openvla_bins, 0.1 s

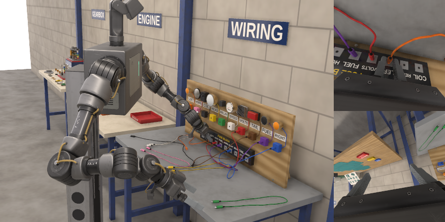R 100 298 1281, 80 53 27, -14 -27 95, 110. L 261 175 2327, 54 68 50, -47 -25 85, 21. Base. Camera 865, 3 -96 -27

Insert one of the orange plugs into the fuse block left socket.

128 128 128 128 128 128 255 128 128 128 128 128 128 70 128 128 128
